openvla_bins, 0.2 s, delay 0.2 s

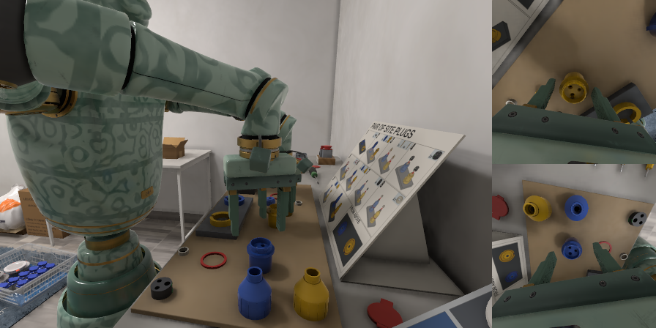R 21 105 418, 0 97 23, -98 4 -18, 70. L 79 118 622, 1 98 22, -91 10 -40, 69. Camera 303, -1 -98 -22

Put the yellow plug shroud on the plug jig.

128 128 128 128 128 128 162 126 127 127 128 126 128 94
